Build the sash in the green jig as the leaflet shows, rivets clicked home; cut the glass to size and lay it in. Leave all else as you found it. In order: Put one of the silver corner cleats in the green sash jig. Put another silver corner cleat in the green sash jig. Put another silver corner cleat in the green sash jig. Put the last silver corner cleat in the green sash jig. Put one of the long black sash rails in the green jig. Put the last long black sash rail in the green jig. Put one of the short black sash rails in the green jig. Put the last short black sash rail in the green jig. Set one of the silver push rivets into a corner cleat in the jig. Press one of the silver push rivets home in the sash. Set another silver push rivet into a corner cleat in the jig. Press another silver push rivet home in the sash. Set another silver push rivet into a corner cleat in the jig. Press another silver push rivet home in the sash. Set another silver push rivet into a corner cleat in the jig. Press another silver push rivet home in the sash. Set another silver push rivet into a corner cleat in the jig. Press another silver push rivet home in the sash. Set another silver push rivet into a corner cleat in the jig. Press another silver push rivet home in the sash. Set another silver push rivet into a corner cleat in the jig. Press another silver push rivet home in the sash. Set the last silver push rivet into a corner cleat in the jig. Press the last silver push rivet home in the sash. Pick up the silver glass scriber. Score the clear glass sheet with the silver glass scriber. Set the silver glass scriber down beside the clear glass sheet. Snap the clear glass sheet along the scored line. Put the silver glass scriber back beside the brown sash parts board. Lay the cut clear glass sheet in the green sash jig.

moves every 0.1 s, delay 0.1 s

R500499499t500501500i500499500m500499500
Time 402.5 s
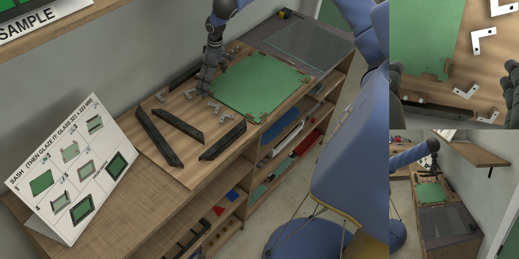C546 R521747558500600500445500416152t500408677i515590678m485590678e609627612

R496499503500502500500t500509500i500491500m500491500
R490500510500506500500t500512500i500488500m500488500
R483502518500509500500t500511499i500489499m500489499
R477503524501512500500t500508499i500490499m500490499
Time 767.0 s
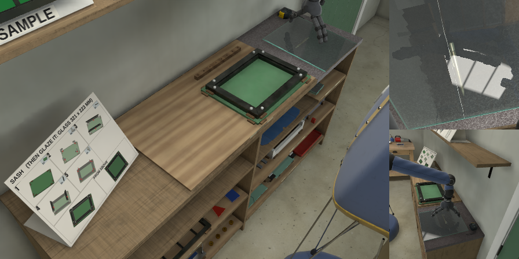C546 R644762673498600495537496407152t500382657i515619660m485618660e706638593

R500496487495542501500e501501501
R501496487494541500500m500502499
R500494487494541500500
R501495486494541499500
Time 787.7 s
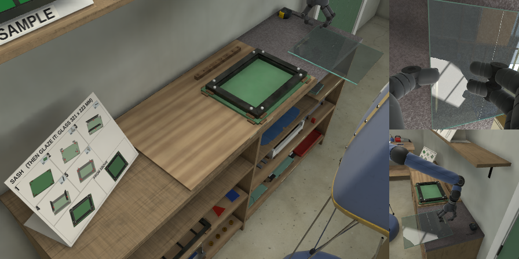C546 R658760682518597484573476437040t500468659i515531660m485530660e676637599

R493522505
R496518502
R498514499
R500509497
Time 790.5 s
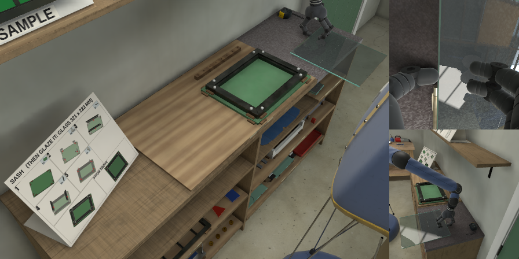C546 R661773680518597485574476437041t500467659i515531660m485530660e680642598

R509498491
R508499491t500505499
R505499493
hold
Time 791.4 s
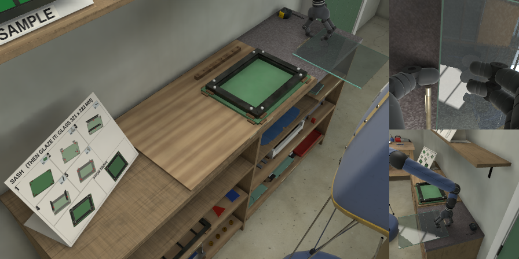C546 R664773678518597484574476437039t500468659i515530660m485529660e684641598

R481482489501501501500t500500499i500495500m500495500
R470486481i500495500m500495500
R465489477501501501500t500503499i500498499m500498499e494494502
R464491477t500510497i500494497m500494497
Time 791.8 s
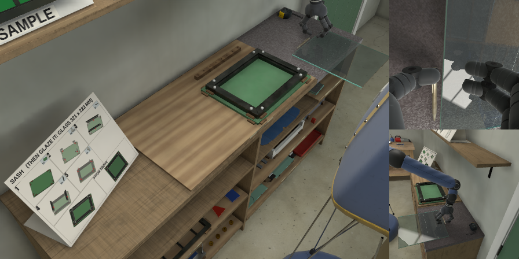C546 R656767674517597485573477436032t500468658i515523660m485523660e687638598

R470492480500501501500t500506500i500498500m500499500
R476494483500502501500t500505501
R485494488t500499501m500500501
R491495492t500506497i500494497m500494497
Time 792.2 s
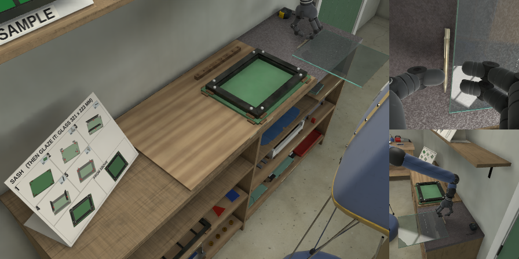C546 R642764666516598486572479434022t500476658i515520660m485520660e687635598

R496497495500500501500t500502500i500500501m500501500
Ri500501501m500502501
hold
hold
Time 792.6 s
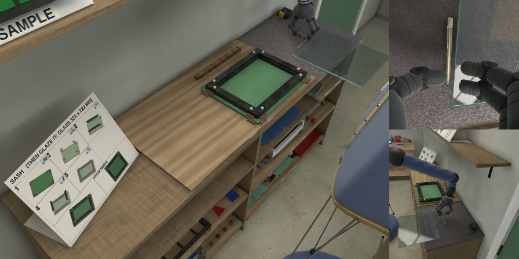C546 R639764664515598486572479434019t500478658i515520660m485520660e688635597

Ri500501500
hold
R501498499
hold
R500499499
hold
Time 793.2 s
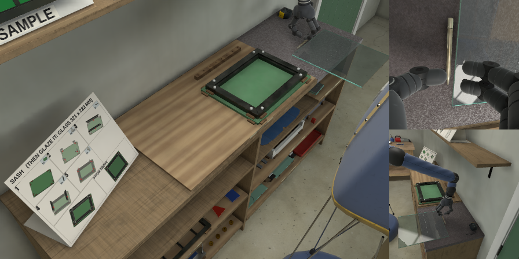C546 R640764665515598486572479434020t500478658i515521660m485520660e688635598

hold
hold
R502507499e492511501
R502517499
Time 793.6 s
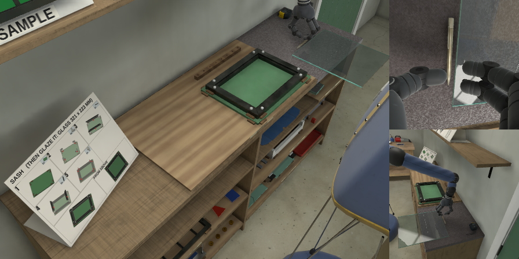C546 R639764665515598486572479434020t500478658i515521660m485520660e688635598

R502520499
R500516499
R500512498
R500507498
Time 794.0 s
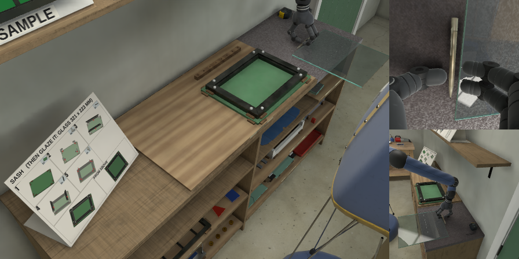C546 R640774665516598486572479434020t500478658i515521660m485520660e685640598

R501503498
hold
Rt500499501
hold
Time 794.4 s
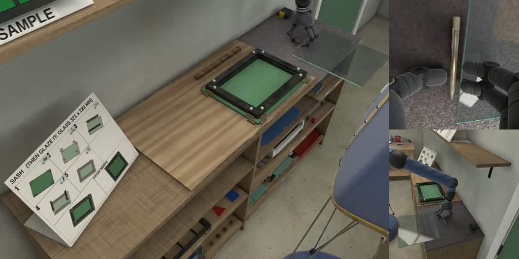C546 R640775665515598487573480434020t500478658i515521660m485520660e685640598

Rt500503501i500495500m500496500
Rt500504501m500495500
Rt500504501i500495500m500495500
Rt500504501i500495500m500495500
R502500498i500495500m500495500
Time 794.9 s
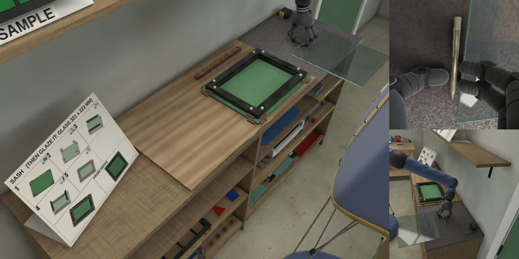C546 R640775665515598487573480434012t500481658i515516660m485516660e685640598

Rt500503501i500495500m500495500
Rt500504501i500495500m500495500
Rt500504500i500495500m500495500
Rt500499500i500499500m500499500
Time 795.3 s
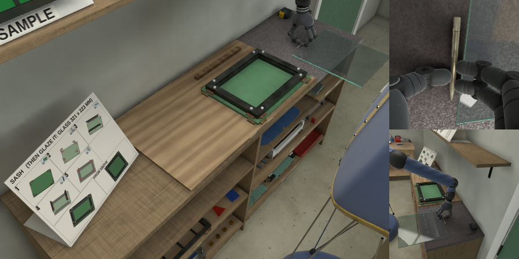C546 R640775665515598487573480434002t500486659i515510661m485510660e685640598

Rt500502498i500497498m500498498
R501499498
R501494498
R501487498
R500479498t500505498i500497498m500497499
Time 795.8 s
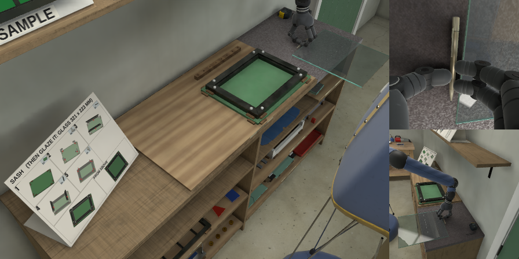C546 R640774665515598486572479434002t500485658i515510660m485510660e686639598

R500473498
R500468498i500496497m500496498
R501467498t500506497i500495497m500495498
R501474499
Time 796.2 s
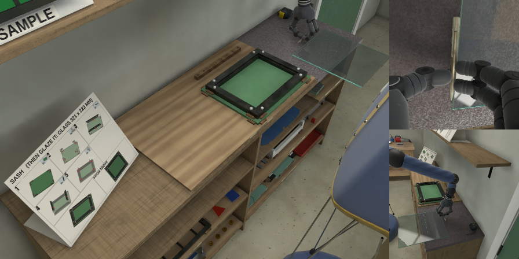C546 R640762665515598487572480434002t500485659i515510660m485510660e690635597

R500483499
R499491498t500507496i500493497m500494497
hold
Rt500508495i500493496m500493496
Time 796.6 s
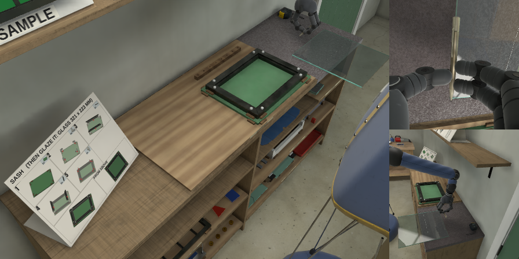C546 R640756665515598486573480434002t500485659i515510660m485510660e691634597

R501498498
R500498498500501500500
R496496498500510501500
R491494498501520501500
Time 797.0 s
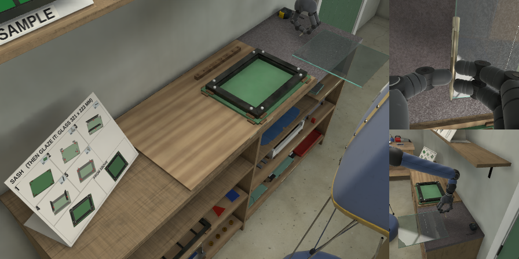C546 R640756665515598486571479432002t500485659i515510661m485510660e691634597

R488493497502530502500
R484492496501537502500
R483491496499540502500
R482491497498541502500e495500501
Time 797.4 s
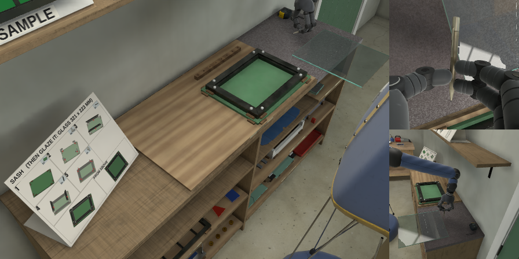C546 R634754665506598483538482409002t500485659i515510661m485510660e692635597

R483491497497541502500e496494500
R482489497496540501500e496498502
R483490496494540500500e495503502
R483491496493541500500e497506500
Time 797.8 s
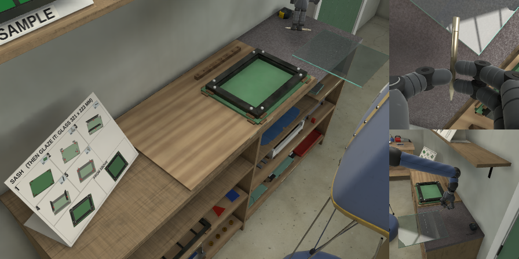C546 R624750664491597478471477407002t500485659i515510660m485510660e693634596

R482491496491540500500
R482491496490539500500
R482492496489539499500
R483491496487539498500
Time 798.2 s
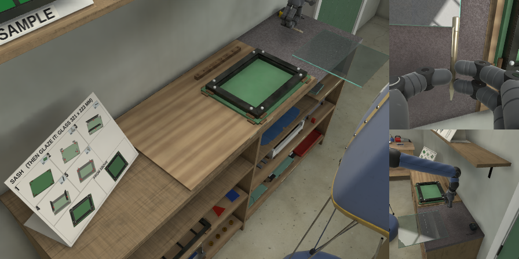C546 R616747663478594474424467445002t500485659i515510660m485510660e695636596

R482491496486539498500
R482491496485538498500
R483491496483537498500
R483491496483536498500e496506502
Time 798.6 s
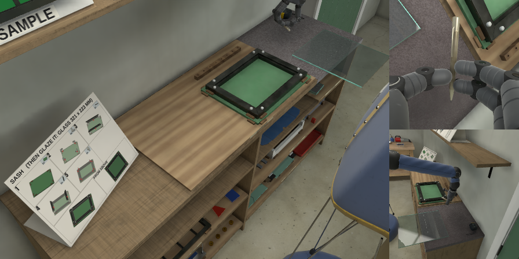C546 R609744662467590471407465497002t500485659i515510660m485510660e695639596

R485493496484532497500
R486493496484528497500
R486494496483526498500
R480493494480527500500
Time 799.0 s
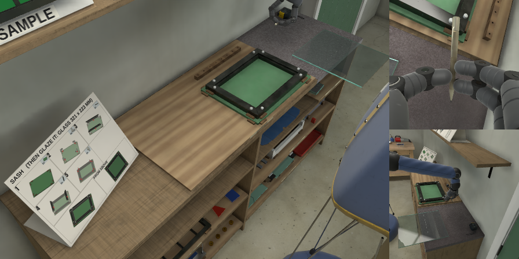C546 R601741661456584468417475550002t500485659i515510660m485510660e695641596

R475495491478526503500
R470498487479518508500
R467499484482510513500
R467501483485505516500
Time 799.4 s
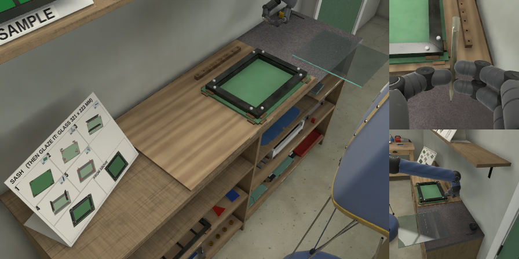C546 R588739657438568460442495581002t500485659i515510660m485510660e694649595

R469503482488502518500
R471503483490500519500
R472503483491500519500
R471504483492500519500
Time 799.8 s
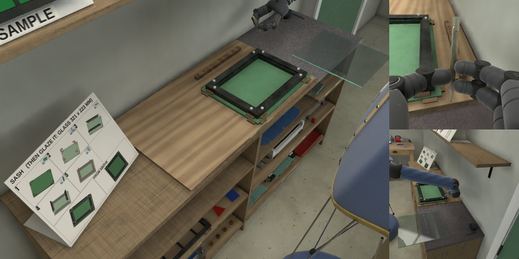C546 R574740651424542451445496583002t500485659i515510660m485510660e692662594

R472505483492500518500
R472506484492500518500e480543493
R474513489493500515500e475539492
R478519493495501511500e466535494
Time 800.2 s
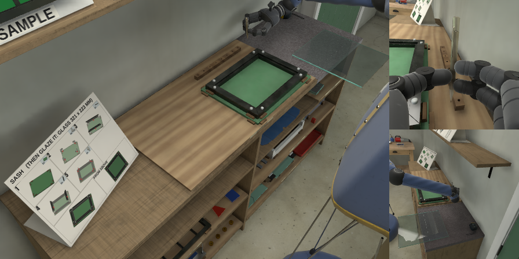C546 R562742646417519447445493583002t500485659i515510660m485510660e688674592

R486516497498501507500e469524496
R493512498e478512498
R498503499e486505500
Re490503500
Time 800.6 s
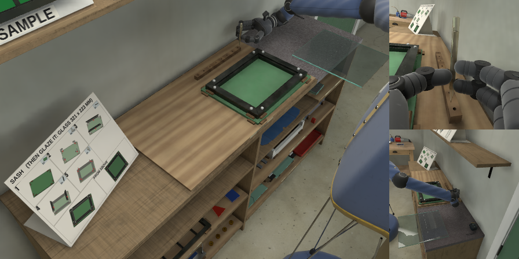C546 R556749645416508447446491584002t500485659i515510660m485510660e679683590

hold
hold
hold
hold
hold
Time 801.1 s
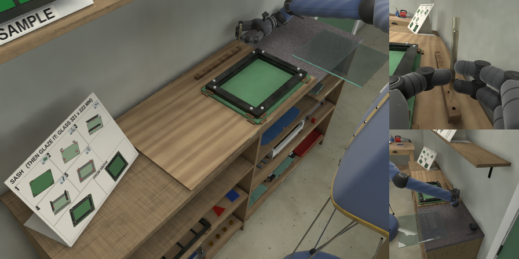C546 R556749645415508447447491584002t500485659i515510660m485510660e678684590

R500499497
hold
hold
hold
R501498503
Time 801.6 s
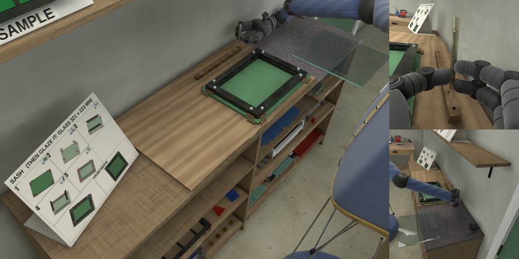C546 R555750645415508447447490584002t500485659i515510660m485510660e678684590

R502498507
R500499504
R499501499
R499503496
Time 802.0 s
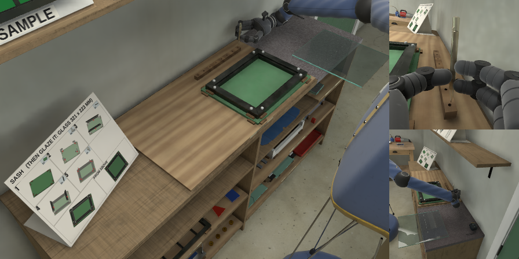C546 R555750647416508447446491584002t500485659i515510660m485510660e675683591

R499503496
R499503496
R499503496
R500504497
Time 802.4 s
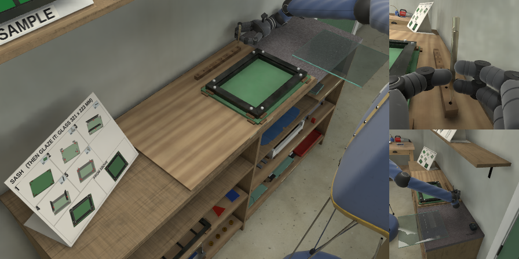C546 R555753647415508447447490584002t500485659i515510660m485510660e674684590

R501506498
R502508499
R503508499
R502504498
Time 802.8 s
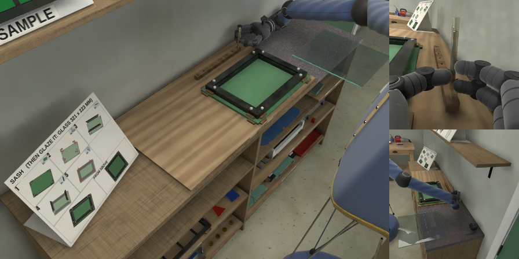C546 R555756647416507447446490584002t500486659i515510660m485510661e671686590

R502501498
hold
hold
Rt500505498i500496499m500496498
Rt500499500i500499500m500499500
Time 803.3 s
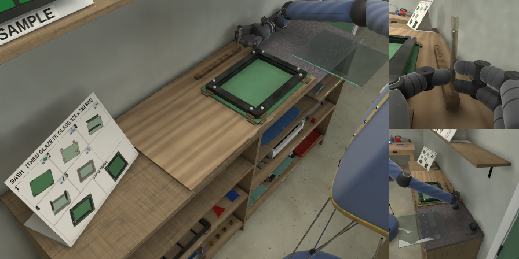C546 R555757647415507447447490584002t500486659i515510660m485510661e670686590

Rt500498500i500502500m500502500
Rt500497500i500503500m500503500
Rt500496500i500505500m500504500
Rt500492500i500510500m500510500
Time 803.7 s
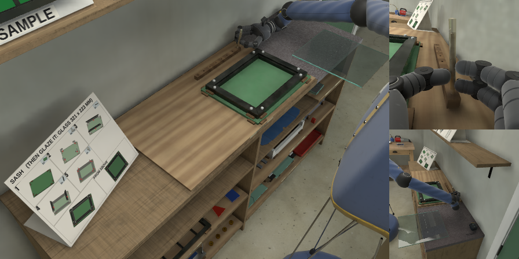C546 R556757647415508447447490584006t500483659i515511661m485512661e671686590

Ri500511500m500510499
hold
Ri500504500
hold
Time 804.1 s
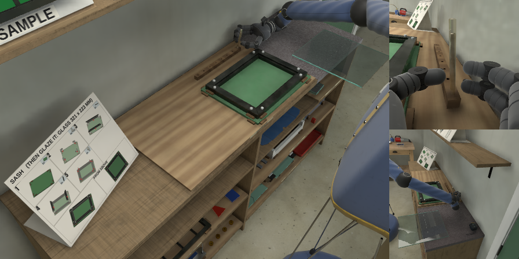C546 R556757647415508447447491584023t500476659i515522661m485522660e671686590

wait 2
R500498497502500497500
R499499497505501493500
R498499497510502487500
R497499495514502481500
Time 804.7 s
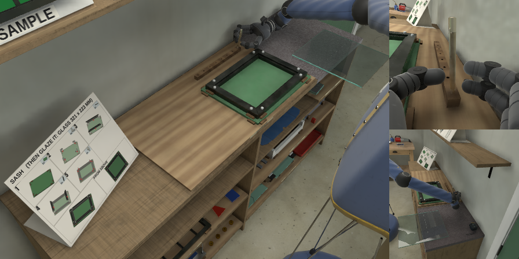C546 R555758647416514448447490584024t500476659i515523661m485523660e673684591

R497498495516503478500
R498500495516503477500
R499500496516503476500e503467508
R499498498517503475500
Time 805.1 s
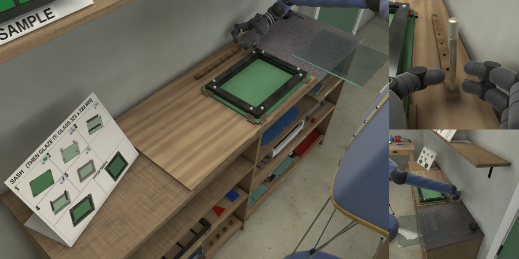C546 R554760646425553460447489584024t500476659i515523661m485523660e684667594

R501498499517503475500
R502499499516503476500
R501498499516503476500
R500499499516503475500
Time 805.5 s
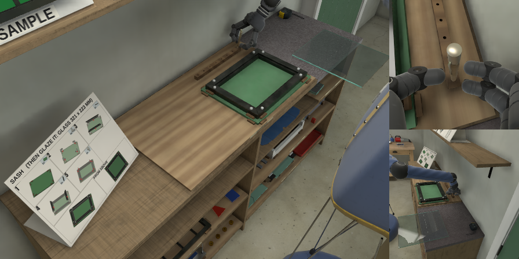C546 R555761646445581477447488584024t500476659i515523661m485523660e683659596

R500500499515503475500
R500501499515503475500
R500501499514503478500e451493503
R499500498512502481500
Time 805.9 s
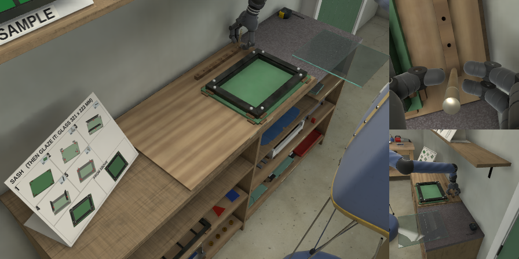C546 R556763648477597500447488584024t500476659i515523661m485523660e669655598

R500499498509502486500
R499499498506502491500
R500499498503501494500
hold
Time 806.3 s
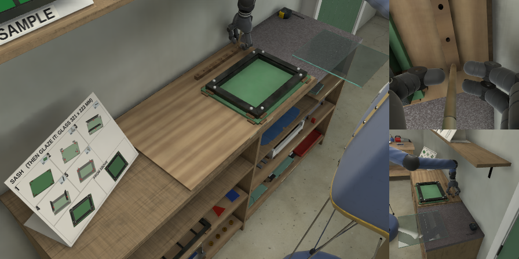C546 R557763648497599513447487584025t500476659i515523661m485523660e657653599

hold
hold
hold
R500500498500500502500
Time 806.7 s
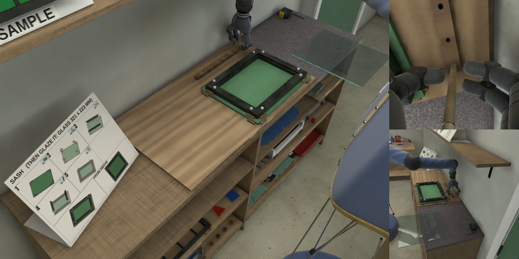C546 R557763648500599514447488584025t500476659i515523661m485523660e654653598

R501502498500499504500
R502504499499499504500
R501503499499500504500
R500502499499500504500
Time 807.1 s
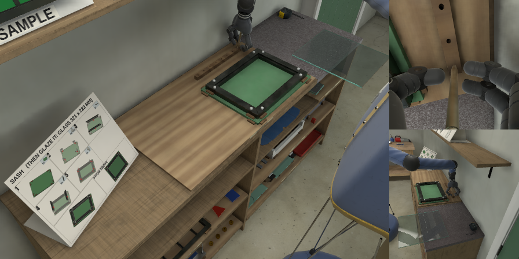C546 R557765648495599513447486583025t500476659i515523661m485523660e659654598

R501502499499500503500
hold
R501501499500500501500
hold
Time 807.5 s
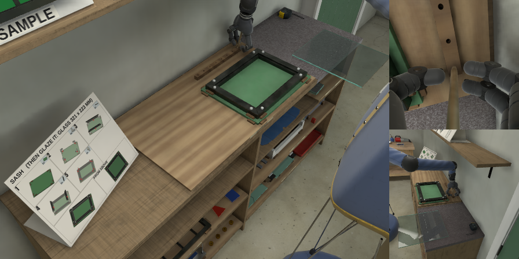C546 R557765648492599512447486584025t500476659i515523661m485523660e660654598

hold
hold
R500501498
hold
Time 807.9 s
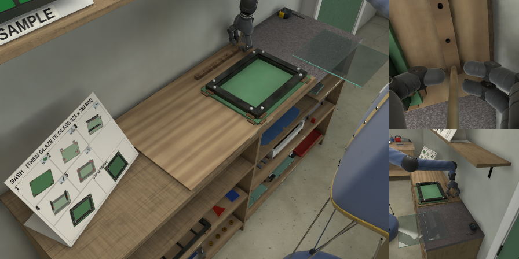C546 R557766649492599512447485584025t500476659i515523661m485523660e661654598

hold
hold
R501501498
hold
hold
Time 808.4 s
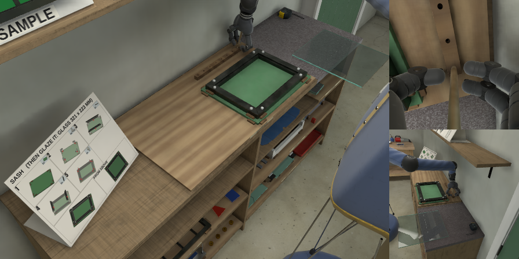C546 R557766649492599512447486584025t500476659i515523661m485523660e661654598

hold
hold
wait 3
R501501499
hold
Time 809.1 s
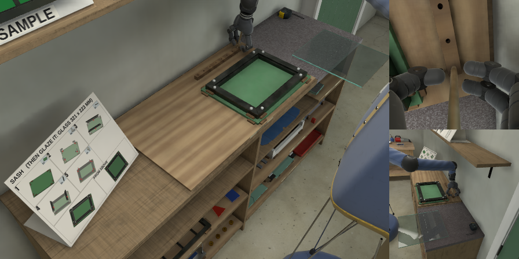C546 R557766649492599512447485584025t500476659i515523661m485523660e661654598

R501501498
hold
R501501498
hold
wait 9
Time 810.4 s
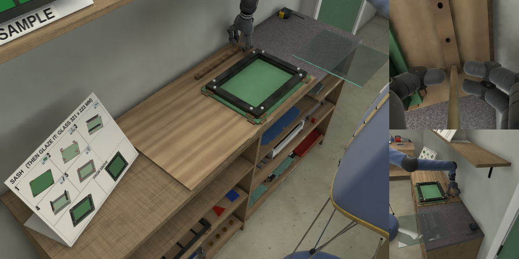C546 R557766649492599512447485584025t500476659i515523661m485523660e661654598

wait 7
Rt500505500i500496500m500496500
Rt500507500i500494500m500495500
Rm500495500
Rt500504500i500494500m500495500
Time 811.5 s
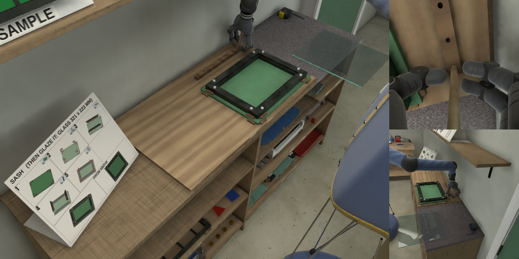C546 R557766649492599512447485584018t500480659i515520661m485520660e661654598

Ri500494500m500495500
Rt500503500i500494500m500495500
Rt500503500i500494500m500495500
Rt500504500i500494500m500495500
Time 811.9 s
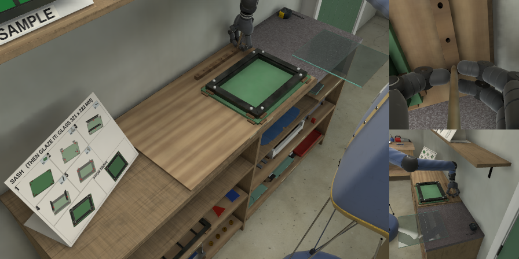C546 R557766649492599512447485584007t500484659i515513661m485514660e661654598

Rt500504499i500499499m500495499
Rt500502498i500497498m500498499
Rt500509494i500491494m500494496
Rt500515489i500485491m500489493
